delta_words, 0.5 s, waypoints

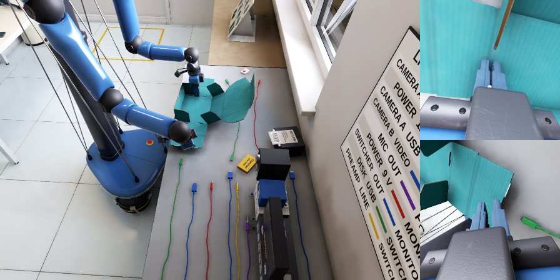R -85 893 776, 7 83 55, 36 49 -79, 11. L -61 960 1172, 10 99 -10, -10 -9 -99, 6. Base. Camera 1720, 1 75 66, 100 -1 0

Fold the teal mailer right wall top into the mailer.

R right 3 down 47 near 34 tipaway 11 cw 20 tipleft 11 close 4 L right 0 tipnear 1 close 6 B500500500
